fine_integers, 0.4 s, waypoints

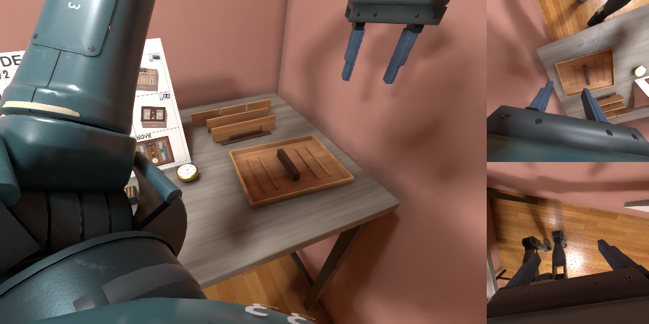R 299 -281 233, 1 0 -100, 0 -100 0, 110. L 491 176 264, 0 0 -100, -56 83 0, 54. Base. Head 45 42. Camera 88 59 401, 53 53 -67, 71 -71 0
29919,-28058,23314,-31390,20,-209,11000,49103,17644,26398,-9213,30029,-36,5440,0,0,0,7862,7325

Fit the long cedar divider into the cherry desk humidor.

29930,-28039,23310,-31400,20,-205,11000,50105,26451,22710,-16432,26802,49,3040,2,3,0,7852,7325
